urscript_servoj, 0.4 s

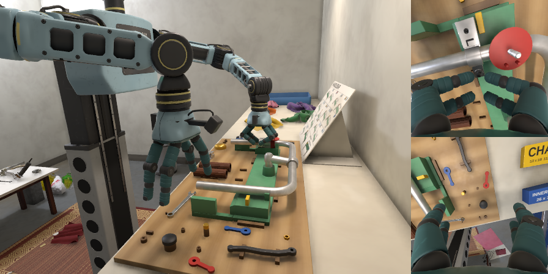R joints 80 83 -92 115 -96 80 -42, 397 -376 164, -1 0 -100, -26 -96 0, 112, tips 19 -66 131, 19 66 131, -19 66 131, -19 -66 131. L joints 77 37 -103 89 -98 68 38, 484 150 67, -1 -3 -100, 96 -27 -1, 13, tips 19 15 109, 19 -15 109, -19 -14 109, -19 14 109. Torso joints 748. Base. Camera 585 -776 364, -31 91 -26, 95 30 -6
servoj([1.4000, 1.4502, -1.6091, 2.0153, -1.6839, 1.4002, -0.7282]) # right
rq_move(0) # right
set_thumb([0.019, -0.066, 0.131]) # right
set_index([0.019, 0.066, 0.131]) # right
set_middle([-0.019, 0.066, 0.131]) # right
set_ring([-0.019, -0.066, 0.131]) # right
servoj([1.3461, 0.6502, -1.7953, 1.5459, -1.7160, 1.1842, 0.6632]) # left
rq_move(225) # left
set_thumb([0.019, 0.015, 0.109]) # left
set_index([0.019, -0.015, 0.109]) # left
set_middle([-0.019, -0.014, 0.109]) # left
set_ring([-0.019, 0.014, 0.109]) # left
set_torso([0.748])
set_base([0.000, 0.000, 0.0000])

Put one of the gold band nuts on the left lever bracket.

servoj([1.3892, 0.6795, -1.7742, 1.5970, -1.6925, 1.2333, 0.6725]) # left
set_index([0.019, -0.015, 0.110]) # left
set_middle([-0.019, -0.015, 0.109]) # left
set_base([0.000, 0.000, -0.0001])
